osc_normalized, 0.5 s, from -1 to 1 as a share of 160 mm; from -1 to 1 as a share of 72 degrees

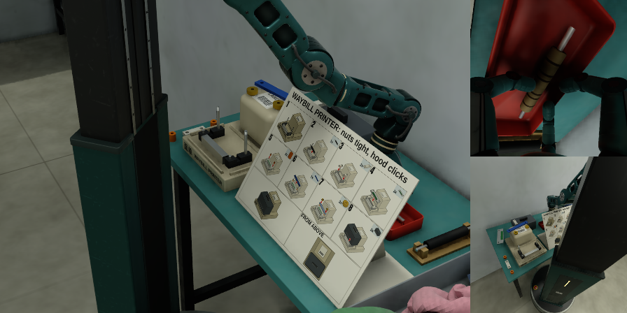R 419 243 24, 17 21 -96, 65 71 27, 36, tips 0 -29 136, 22 13 136, -22 13 136. Base. Camera 518 -1093 994, -28 79 -55, 94 33 0

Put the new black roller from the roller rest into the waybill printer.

[0.017, 0.000, 0.108, -0.006, -0.003, 0.014, 0.54, 0.000, 0.019, 0.001, 0.001, -0.003, -0.001, -0.004, 0.002, 0.002, 0.000, 0.000, 0.000]
